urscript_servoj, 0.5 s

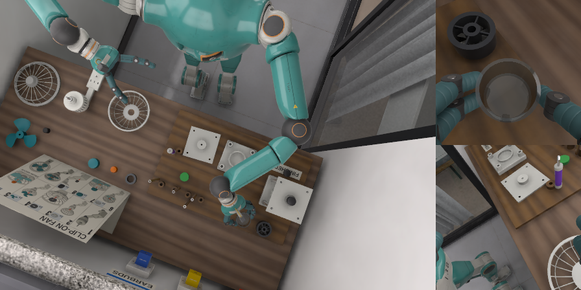R joints -38 94 87 141 134 -48 85, 328 -175 229, 27 74 -62, 80 -53 -29, 126, tips 0 -75 146, 12 74 147, -12 74 147. L joints 105 51 -75 75 -134 87 5, 725 273 49, 49 47 -73, 69 -72 0, 48, tips 0 33 145, 12 -32 146, -12 -32 146. Torso joints 370. Base. Camera 542 138 1086, -7 -1 -100, -20 98 0
servoj([-0.6649, 1.6430, 1.5255, 2.4670, 2.3459, -0.8370, 1.4897]) # right
rq_move(0) # right
set_thumb([0.000, -0.075, 0.146]) # right
set_index([0.012, 0.074, 0.147]) # right
set_middle([-0.012, 0.074, 0.147]) # right
servoj([1.8382, 0.8933, -1.3142, 1.3165, -2.3388, 1.5137, 0.0874]) # left
rq_move(157) # left
set_thumb([0.000, 0.033, 0.145]) # left
set_index([0.012, -0.032, 0.146]) # left
set_middle([-0.012, -0.032, 0.146]) # left
set_torso([0.370])
set_base([0.000, 0.000, 0.0000])

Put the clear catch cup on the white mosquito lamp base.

servoj([1.8650, 0.9810, -1.2794, 1.6088, -2.2924, 1.7198, 0.2309]) # left
rq_move(187) # left
set_thumb([0.000, -0.003, 0.130]) # left
set_index([0.012, -0.002, 0.137]) # left
set_middle([-0.012, -0.002, 0.137]) # left
set_base([0.000, 0.000, 0.0005])
